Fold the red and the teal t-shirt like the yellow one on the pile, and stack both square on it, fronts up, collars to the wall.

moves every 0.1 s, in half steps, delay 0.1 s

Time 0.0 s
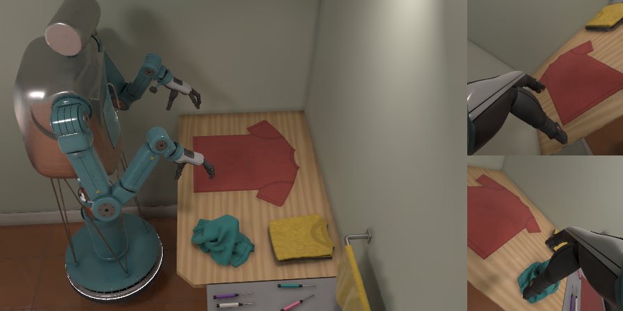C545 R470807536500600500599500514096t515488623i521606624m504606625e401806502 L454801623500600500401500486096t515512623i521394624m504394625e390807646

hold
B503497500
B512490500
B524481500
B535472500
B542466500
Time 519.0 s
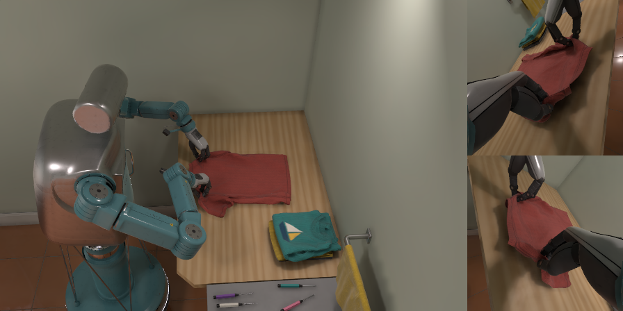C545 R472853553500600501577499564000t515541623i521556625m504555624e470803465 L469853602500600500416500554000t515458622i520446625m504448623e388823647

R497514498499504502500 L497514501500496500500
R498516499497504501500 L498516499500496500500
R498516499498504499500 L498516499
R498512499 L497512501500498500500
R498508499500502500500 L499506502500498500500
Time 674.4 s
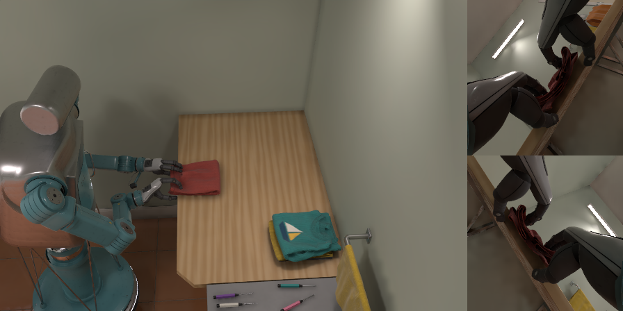C545 R448863565590544507538416538037t515522624i521574625m504575625e408831487 L446863592589544507456584532039t515479624i521426625m504425625e325841593

Rt500496500 Lt500502500i501500500m500502500
Ri500502500 Li500498500
hold
hold
hold
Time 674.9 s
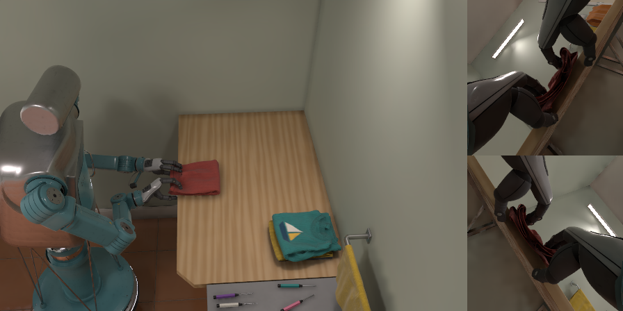C545 R448863565590544507538416538039t515520624i521574625m504574625e408831487 L446863592589544507456584532038t515479624i521426625m504427625e325841593

R500502500499500502500 L502502501i500501500
Rt500502500i500497500m500498500 L502504501499500497500t500498500i500502500m500502500
Rt500503500i500498500m500499500 L500502500m500501500
R497498501t500509499i500494499m500497499 L497498498t500492499i500505499m500503499
R497496501t500504500i500496500m500496500 L497496498t500497500i500504500m500504500
R497496501i500497500m500499500 L497496498t500497500i500504500m500505500
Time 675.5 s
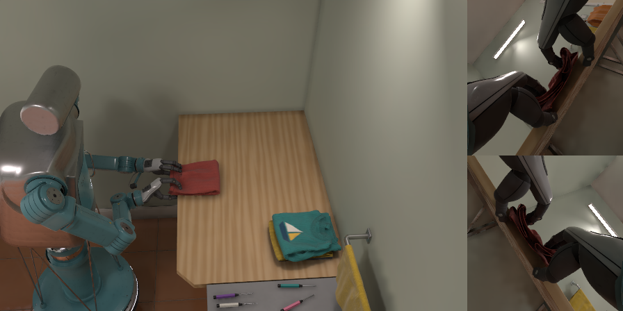C545 R448863565589544507538416538030t515526624i521571625m504571625e408831486 L446863592590543507457584532030t515474624i521428625m504429625e325841593

R497496501t501507499i500493499m500497500 L497496498t500498501i500504501
R496496502t500502500i500496500m500496500 L497496498i500505500m500505500
R496496502t500502500i500495500 L498496496t500497500i500506500
R496496502t499501501i500496500m500496500 L499496497t500497499i500505499m500502500
R497496501i500495500m500495500 L498496499t501489497i500509498m500504499
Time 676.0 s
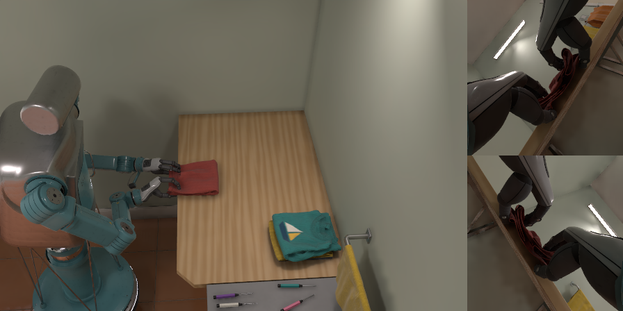C545 R447861565589544507539416538023t516529624i521567626m504567625e408831487 L445862592590543507457584532022t516472624i521433626m504435625e324840593

R497494501t500502501i500494500 L497494498t501482495i500513496m500506498
R497494501t500504500m500495500 L497494498t501482495i500513496
R497494501t500504500i500494500m500495500 L497494498i500511496m500505498
R497494501t500505500i500493500m500495500 L497496498t501490497i499511497
R497494501t500505500i500493500m500495500 L497496498t501490496m500505498
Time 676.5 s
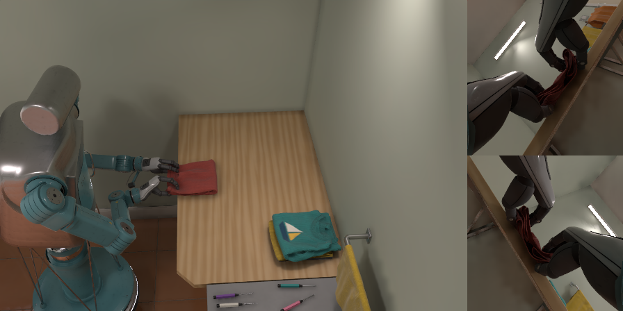C545 R446860565589544507539416538013t515533625i521561626m504560626e409831486 L444860591590543507457584532005t516459621i521439624m504439624e323840593

R497494501t500505500i500492499m500494500 L498496499i499511497
R499496502t500506500i500491499m500494500 L498494499t501489496i500512496m500505499
R499498502t500507499i500491498m500494499 Lm500505499
Rt500503499i500496499m500493499 Lm500506499
R500500500m500492499 Lt501488496i499512496m500506498
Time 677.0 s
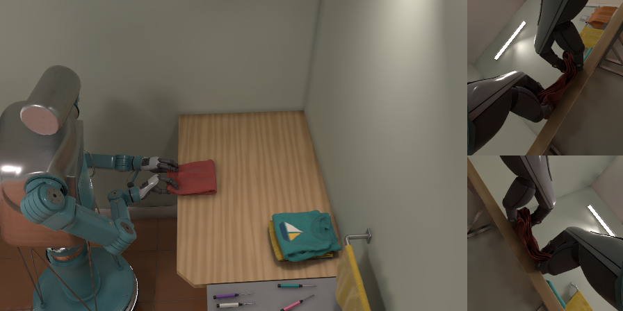C545 R446859566589544507538416538007t515534626i522557627m504555627e409831486 L444859591590543507457584532004t516459622i522440625m504440625e322840593

Li499513496
Rt500509498i499493498m500496498 Lt501487495m500506497
Rt501517495i499488496m500495496
Rt502525492i498483494m501492495 Li499513495
Rt502527490i498481492m501491495 Lm501506498
hold
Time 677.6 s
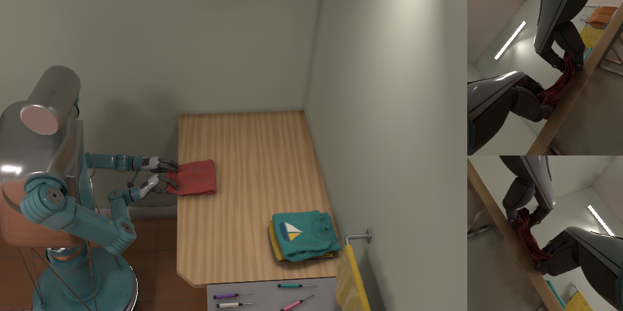C545 R446859566589544507538416538004t515535625i522556627m504554627e409830486 L444859591590543507457584532004t516460622i521440625m504441625e322840593

Rm500490495 Lt501486495
Lm500507497
hold
Li499514495
L502502501
hold
Lt501485494
hold
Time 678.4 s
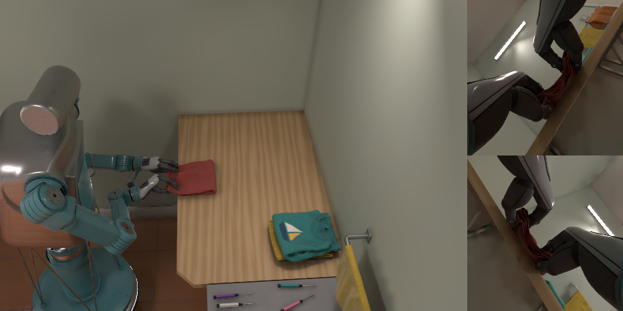C545 R446859566590544507538416538004t516535625i524555627m504554627e409830486 L444859591590543507457584532004t516460622i521441625m504441625e322840593

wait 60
R500494500498500503500 L500490500501500503500
R500484500499500506500 L502482501499500506500
R500478500499500506500 L502476501499500506500
R500476500498500508500 L500474500499500506500
R501474498498500508500 L500474500500500507500
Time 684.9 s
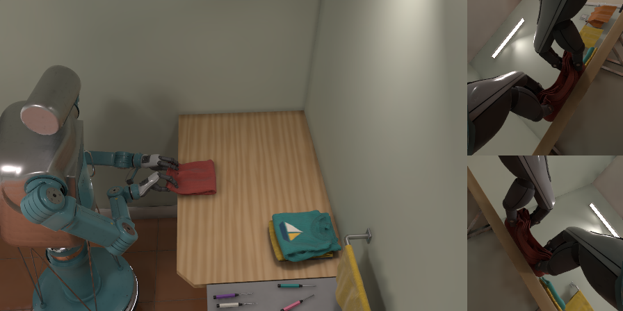C545 R446855566587548507542418539004t515536625i524554626m504554627e411830485 L444855591588547507453583531004t516460622i521441625m504441625e321839597

R501472498499500509500 L500472500499500509500
R502472501500500507500 L502470501499500509500
R502470501499500509500 L500470500499500509500
R503468499499500509500 L502470501499500509500
R505468499499500509500 L504468500499500509500
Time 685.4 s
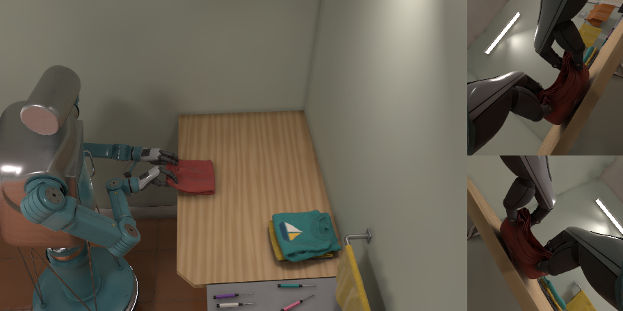C545 R446847566583555506549422539004t515535625i524554626m504554627e414828483 L444848591584555507446578531004t516460623i521441625m504441625e321837608

R509468501499500509500 L508466502499498509500
R512466502499500509500 L511464501499500509500
R515464502499500511500 L513464501499500509500
R518464501499500511500e521482500 L517462503499500511500e541488561
R520464502499500511500 L520462502499500511500e549486560
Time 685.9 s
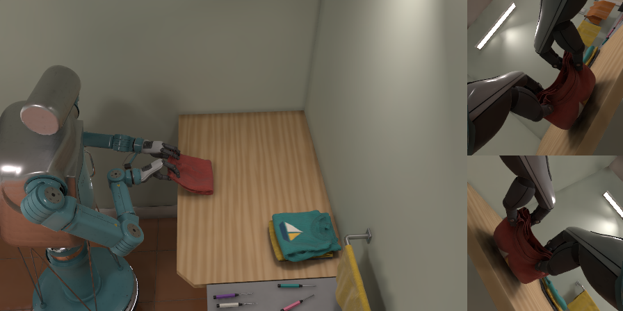C545 R449839566578563506556427540004t515535625i524553626m504554627e417825482 L447839591578562507439574530004t516460623i521441625m504442625e328835622

R520466502499500511500 L520464502499500511500e552486555
R520466502499500511500i496484493 L520466502499500511500
R522468501499500511500 L521468503500500512500
R524468502500500512500 L524468502500500512500
R527470502500500512500 L524470502499500511500i499514495
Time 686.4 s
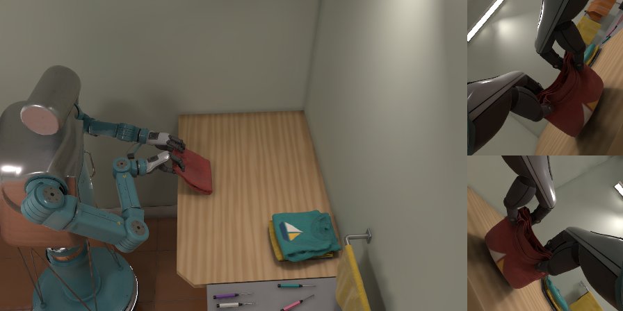C545 R455830566571570505563433541004t515535625i525553626m504554627e422820482 L452830592571570506432567529004t516460623i521441625m504442625e342831634

R529472503499498509500 L528472504499500511500
R530474503499498509500 L530474503499500511500
R533476503499500511500 L533474503500500512500m500507497
R533476503499500511500e519476504 L533474503500500512500
R533476503499500511500 L535474504499500511500
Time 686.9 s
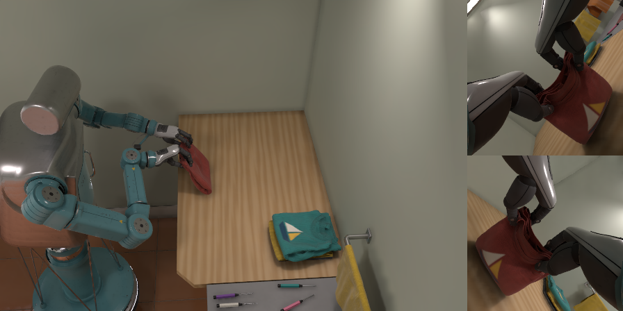C545 R462824567564577505568440541004t515535625i525553626m504554627e425816483 L460823593564577506425560529003t516461623i521442625m504442625e358828639

R533476503499500511500 L535476504499498511500
R533476503499500511500 L533476503499500511500t502483494
R533478503499500509500 L531476502499500509500
R531478502499498509500 L530476503499500509500
R529478503501498510500 L529478503499500511500i499514495
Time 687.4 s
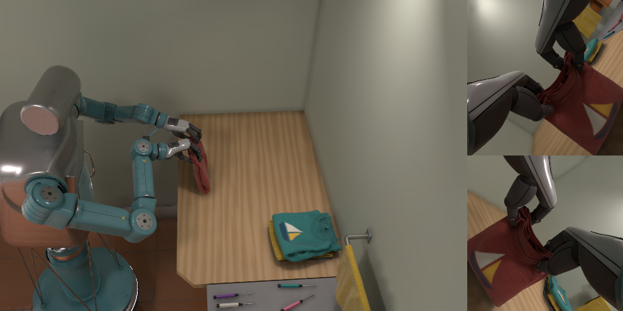C545 R471818568557582505573447542004t515535625i525553626m504554627e429811484 L468817593557582505420553528003t516461623i521442625m503443625e372824639

R528478500499500511500 L529478503499500511500m501507498
R527478502499500511500 L527480502499500509500
R527480502499500509500 L527480502499500509500m501507497
R524480502500500507500e511476504 L527480502499500509500t502481493m501507497
R524482502498500508500 L524482502498500508500i499514494
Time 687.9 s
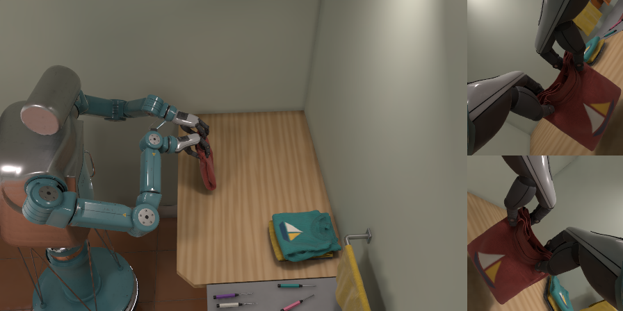C545 R477813568549587504578454543003t515535626i525553626m504554627e432805486 L475812594549587505416546527003t516461624i521443625m504443625e383819638

R523482500498500508500 L522484501499500506500m500507497
R521486500500500507500 L522484501500500507500i499515494
R521486500500500507500 L521484500500500507500
R521486500500500507500 L518486501499500506500
R516486500499500506500 L515486502499500506500
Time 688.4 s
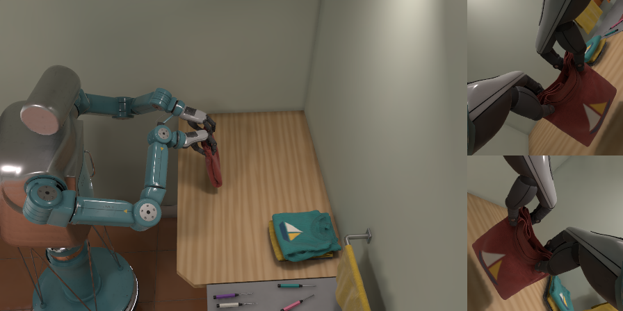C545 R483809569543590504581460543003t515535626i525553626m504554627e433801488 L481809594543590504413541527003t516462624i522443625m504443625e391814636

R509492501 L511490501
L504496500t501480492
R500500500
hold
hold
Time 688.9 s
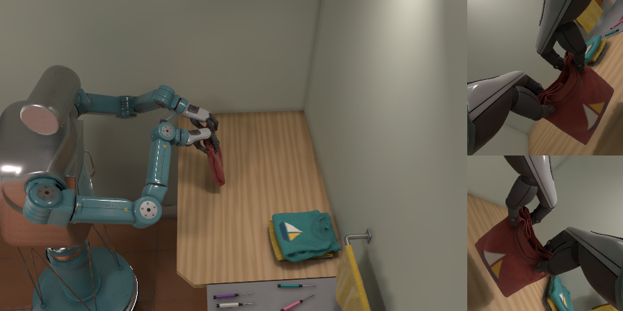C545 R484808569542591503582461543003t515535626i525553626m504554627e434800488 L482807594542591504412539527003t516462624i522443625m504444625e393813636

hold
hold
hold
hold
hold
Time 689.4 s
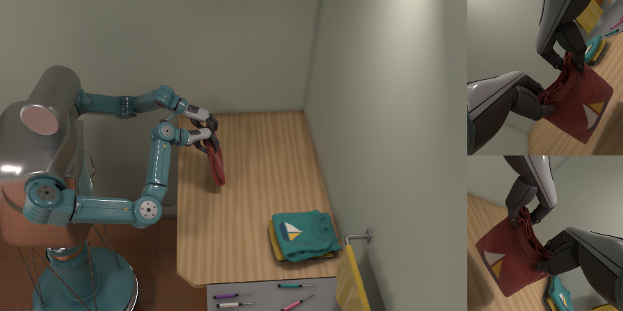C545 R484808569542591503581461543003t515535626i525553626m504554627e434800488 L482807594542591504412539527003t516462624i522443625m504444625e393813636

hold
hold
hold
hold
hold
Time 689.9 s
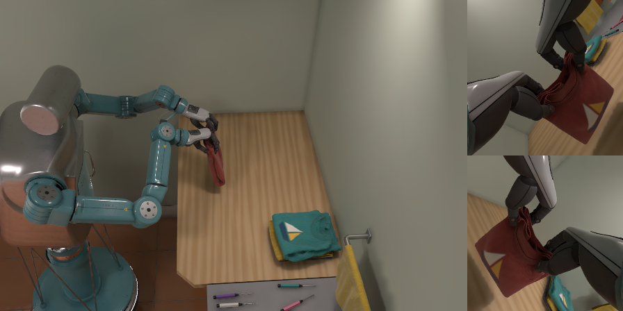C545 R484808569542591503581461543003t515535626i525553626m504554627e434800488 L482807594542591504412539527003t516462624i522443625m504444625e393813636

R500492493 L500492493
R499482486501498503500 L496482486501498503500
R498474480500498504500 L495476481500498504500
R496472479 L494474478
R494474478500500504500 L493476475500500504500
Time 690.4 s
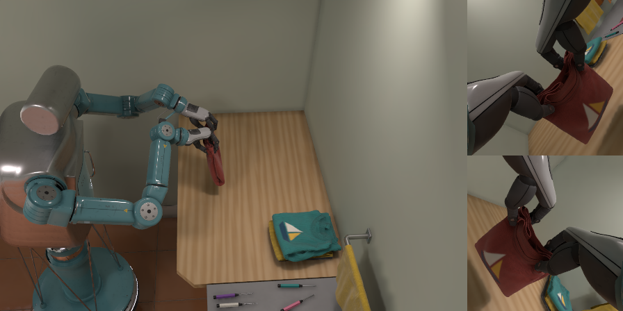C545 R483803565540592504582462543003t515535626i525553626m504554627e435798486 L481803591540592504411538526003t516462624i522443625m504444625e396811634

R493472475500498504500 L492474474500500504500
R493474473500498504500 L491474472500498504500
R491476472499498506500 L489476471500498504500
R490482469 L488482468500498504500
R489484466500500504500 L488486468500500504500
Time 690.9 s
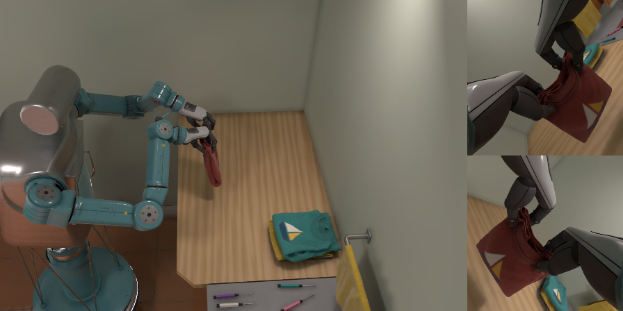C545 R481797558536593504583466545003t515535626i525553626m504554627e437796482 L478797583536593504409534525003t516462624i522443625m504444625e403808629

R488488465499500506500e507494472 L488486465500500504500
R486488464e509484464 L484488463499498506500
R484488463498498503500e511476456 L482488462
R484488463499498506500e511472453 L482488462500498504500
R482490462e508474454 L481490461500500504500
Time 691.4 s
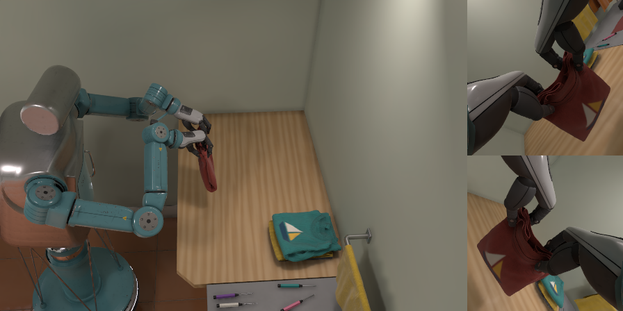C545 R477794549532595504584470546003t515535626i525552626m504554627e439792472 L474794574532595504408530524003t516462624i522443625m504444625e409806623

R481492461499498506500e503484458 L481492461500500504500
R481492461 L479492460500498504500
R481494461499498506500 L479494460500498504500
R481496461 L480494463500500504500
R481494461500500504500 L479494465500500504500
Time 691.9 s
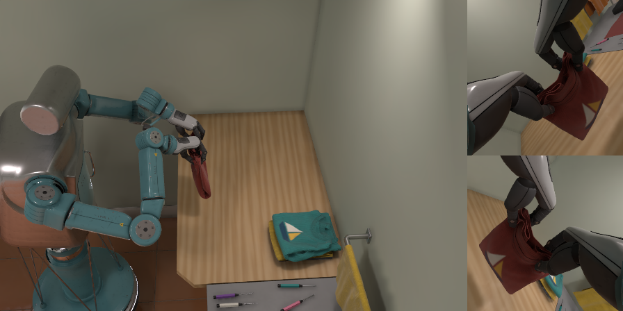C545 R472792538528596504584473547003t515535626i525552626m504554627e439791463 L468792564528596504406527523003t516462624i522443625m504444625e413804615

R479494465500500504500 L479494465498498503500
R480496466 L479496465498498503500e513484485
R481498468498498503500 L481498468500500504500e515474497
R482498471497498505500 L482498471500500504500e513470501
R484500472 L483500474e511476497
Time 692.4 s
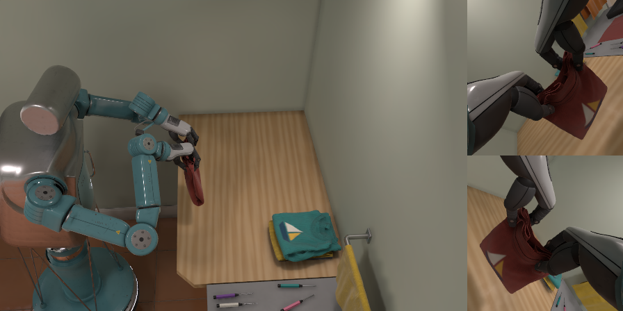C545 R467791530525597503585476548003t515535626i525552626m504554627e437791456 L463792555525597504405524522003t516462624i522443625m504444625e417799612

R484500475501500503500 L483498477499500502500e510482494
R491500483 L490500485e506490494
R497500494499500502500 L497500494
hold
hold
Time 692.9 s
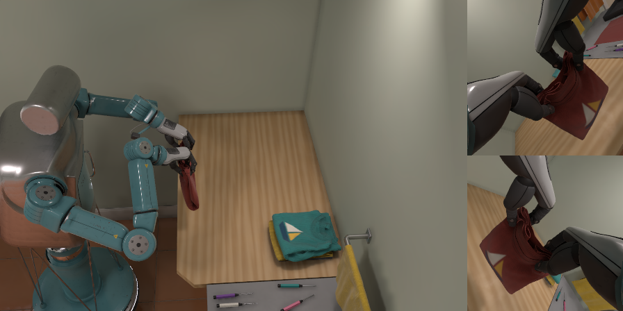C545 R464791526524597503585477548003t515535626i525552626m504554627e436792453 L461792551524597503405523522003t516462624i522443625m504444625e418797611

hold
hold
hold
R501498503
hold
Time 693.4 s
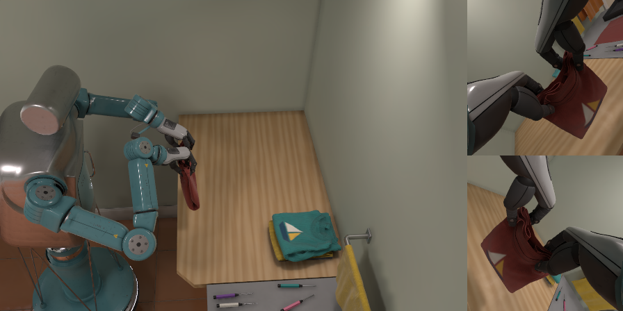C545 R465791526524597503585478548003t515535626i525552626m504554627e437792453 L461792551524597503405523522003t516462624i522443625m504444625e418797611

hold
hold
hold
hold
B504497500
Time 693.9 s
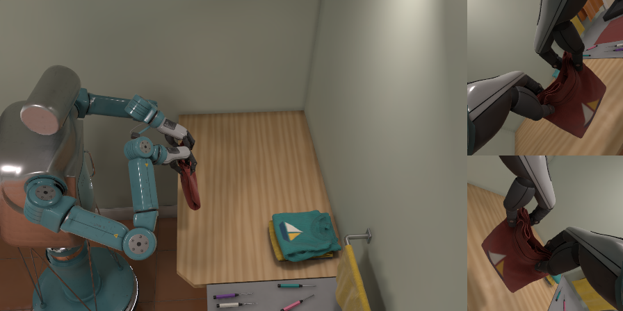C545 R465791527524597503585477548003t515535626i525552626m504554627e437791453 L461792552524597503405523522003t516462624i522443625m504444625e418797611

B512492500
B522485500
B530478500
R504502498 B537473500
B544469501
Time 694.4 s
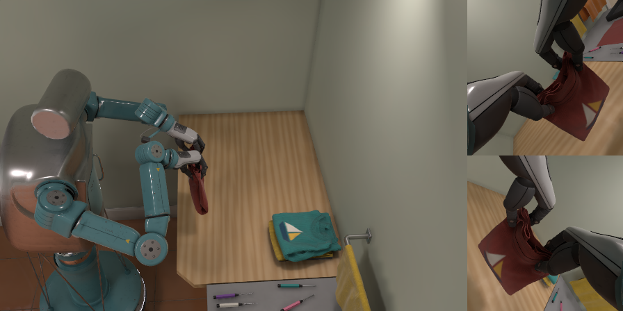C545 R478791519524597503585477548003t515535626i525552626m504554627e450791446 L474791544524597503405523522003t516462624i522443625m504444625e432797604

B549466501
B552463500
B553462500
B553462501
B551464501
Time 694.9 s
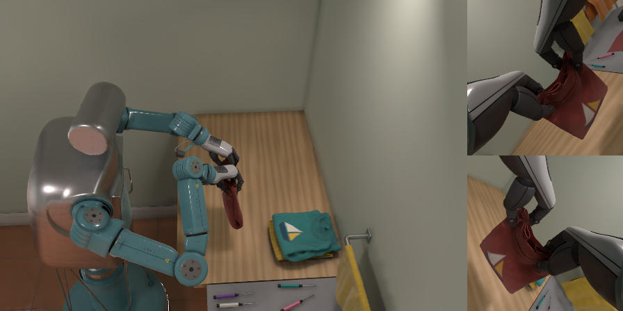C545 R509791503524597503585477548003t515535626i525552626m504554627e481791430 L505792528524597503405523521003t516462624i522443625m504444625e462797588

B548466500
B543469500
B537473500
B530479500
B522485500
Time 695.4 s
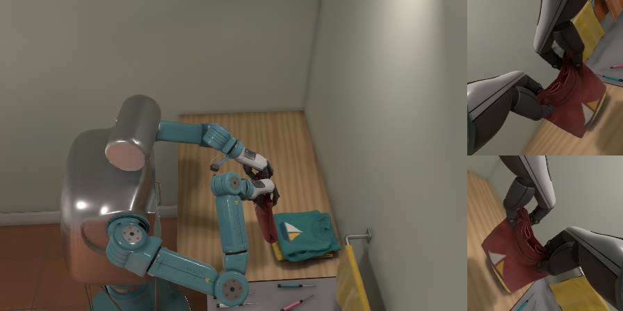C545 R534791491524597504585478548003t515535626i525552626m504554627e506791417 L530792516524597504405523521003t516462624i522443625m504444625e487797575

B513491500
hold
hold
hold
hold
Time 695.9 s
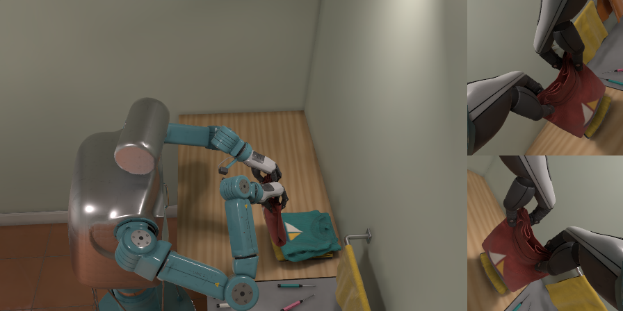C545 R537791489524597503585477548003t515535626i525552626m504554627e509791416 L533791514524597503405523521003t516462624i522443625m504444625e490797573

hold
hold
hold
hold
hold
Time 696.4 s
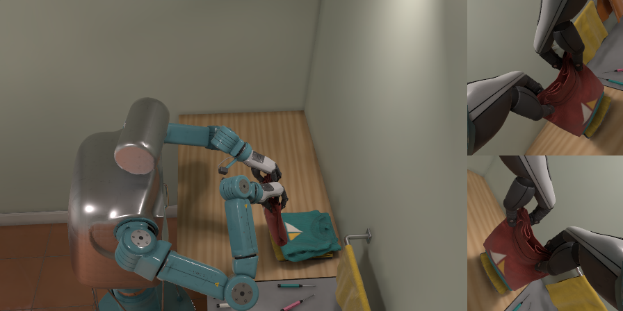C545 R537791489524597503585477548003t515535626i525552626m504554627e509791416 L533792514524597503405523521003t516462624i522443625m504444625e490797573

hold
hold
hold
hold
hold
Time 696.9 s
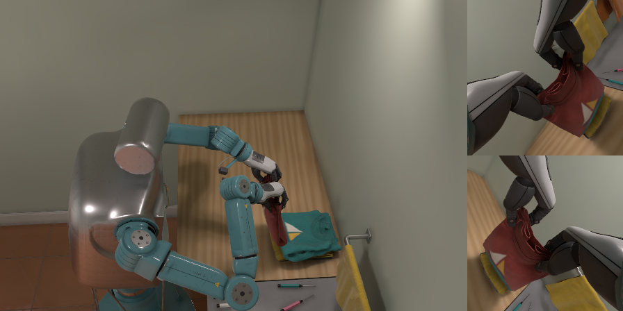C545 R537791489524597503585477548003t515535626i525552626m504554627e509791416 L533792514524597503405523521003t516462624i522443625m504444625e490797573

hold
hold
hold
hold
hold
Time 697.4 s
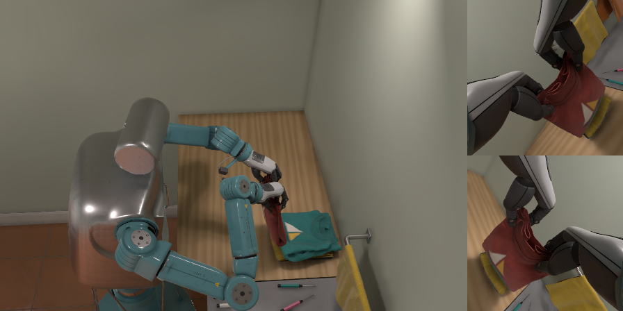C545 R537791489524597503585477548003t515535626i525552626m504554627e509791416 L533792514524597503405523521003t516462624i522443625m504444625e490797573

hold
hold
hold
R503506499499500502500 L503506499499500502500
R506512497500500504500 L506512497500500504500e499494509
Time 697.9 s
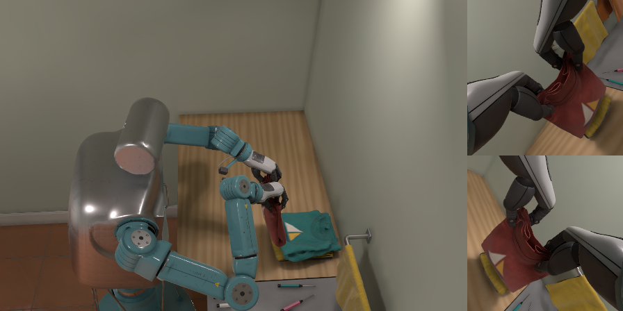C545 R537792489524597503585478548003t515535626i525552626m504554627e509792416 L534792514524597503405523521003t516462624i522443625m504444625e490797573

R507516495499502506500 L511514497499502506500e500490512
R509516496499502506500 L511514497499502506500e500490512
R511518497499502506500 L512518500499502506500
R511518497499502506500 L512518500500502507500m501507497
R512520500499500506500 L513518501500500507500
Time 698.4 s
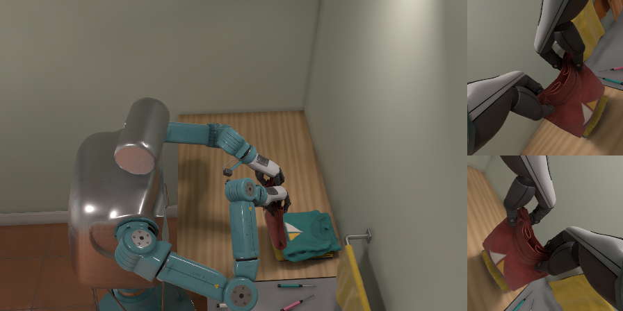C545 R540796488518598502587483547003t515535626i525552626m504554627e509793415 L536796513518598503404517523003t516462624i522443625m504444625e490796575

R515520502499500506500 L516518500499500506500
R517520503500500507500 L520520502499500506500
R520518502500500507500 L519520504499500506500
R520518502499500506500 L520518502499500506500
R521518503499500506500 L521518503499500506500
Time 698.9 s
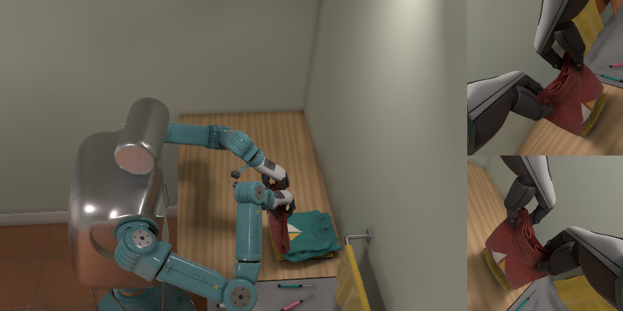C545 R544801489512599502588489547003t515535626i525552626m504554626e508795415 L541801514512599502403512522003t516462624i522443625m505444625e490797575

R521518503499500506500 L521516503499500506500
R522516501500500504500 L521516503499500506500
R524516502500500504500 L523516504500500504500
R523516504 L523518504500500504500
R523516504498500503500 L524518502
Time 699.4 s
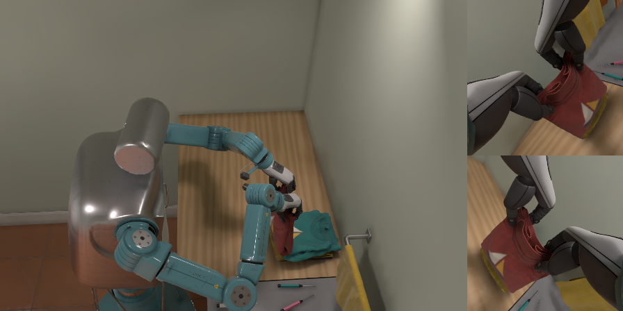C545 R550806489508600501588493547003t515535626i525552626m504553626e508796416 L546806515507600501403507522003t516462624i522443625m505444625e490798574

R524516502498500503500 L524516502501500503500
R524514502500500504500 L524514502500500504500
R522514501 L524512502
R522512501501500503500 L521512503498502503500
R521512503500500504500 L521512503
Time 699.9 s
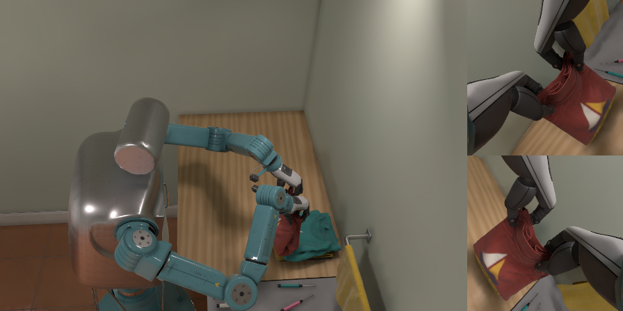C545 R556810490504600500588496547003t515535626i525552626m504553626e508796418 L552810515504600500403504523003t516462624i522443625m505444625e490798573

R521510503 L521510503501500503500
R521510503498500503500 L521510503501500503500m500507497
R520508502 L520508502
R520506502501500503500 L519508504499500502500
R517506503501500503500 L517506503498500503500
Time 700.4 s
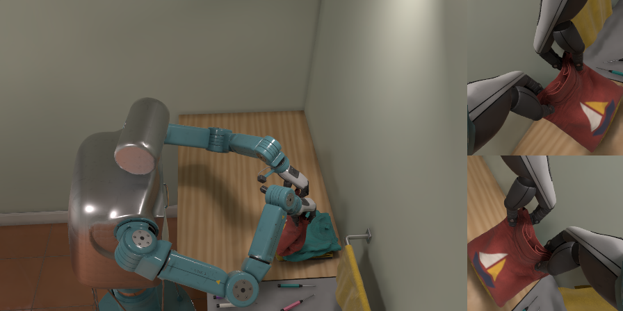C545 R561812491501600500588499547003t515535626i525552626m504553626e509796421 L558812516501600500403501523003t516462624i522443625m504444625e491797571

R515506502 L515504502
L509502501
hold
hold
hold
hold
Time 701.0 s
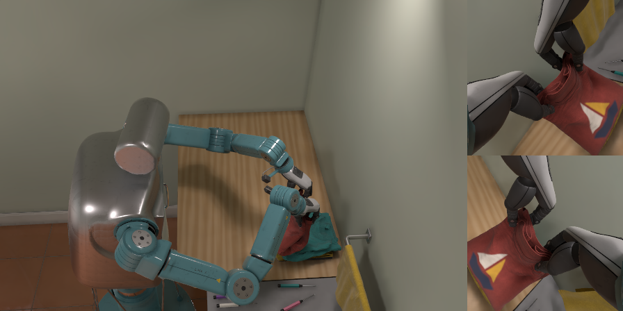C545 R563813491500600500588500547003t515535626i525552626m504553626e509796422 L560813516500600500403500523003t516462624i522443625m504444625e491796570

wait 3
R507506500499500502500 L508506502
R515514502 L517514503501498503500
R521518503501498503500 L521518503
R523520504501498503500 L523518504501500503500
R525522505498500503500 L525522505501500503500
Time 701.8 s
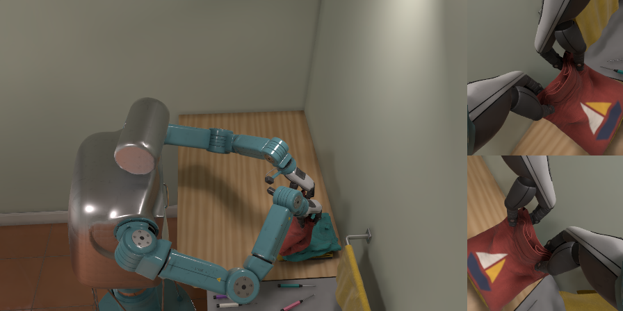C545 R566816491499600500588501547003t515535626i525552626m504553626e510796423 L563816517499600500402499522003t516462624i522443625m504444625e492796568

R525524505498500503500 L525526505
R528528504 L527528506499500502500
R526530503501500503500 L526528503498500503500
R526530503500500504500 L526528503500498504500
R526530503 L526530503
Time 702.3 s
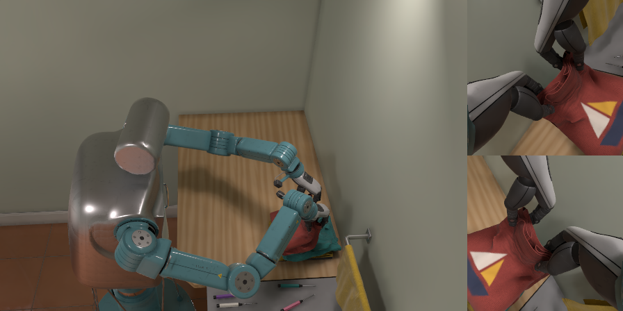C545 R573823492496600499588504547003t515535626i525552626m504553626e510796428 L569823518496600499403496522003t516462624i522444625m504444625e493795565

R526532503499498502500 L525532505501500503500
R524532502498500503500 L525532505500500504500
R523530504500500504500 L523530504
R520530505500500504500 L520530502498500503500
R517528503 L517530503
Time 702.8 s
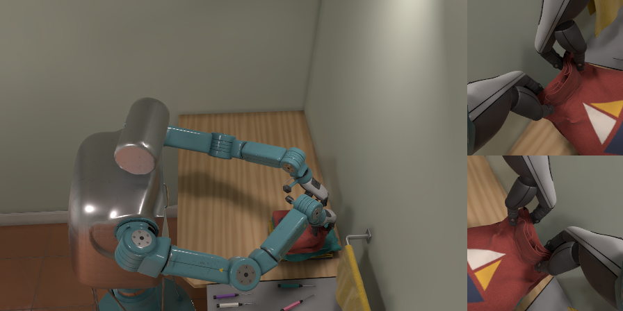C545 R579831493492600499588508548003t515535626i525552626m504553626e510795434 L576831519492600499403493521003t516462624i522444625m504444625e494794559

R515526502499500502500 L515528502501500503500
R513526501499500502500 L514524503501500503500
R512522502501500503500 L512520502
L508512502499500502500
R502504501
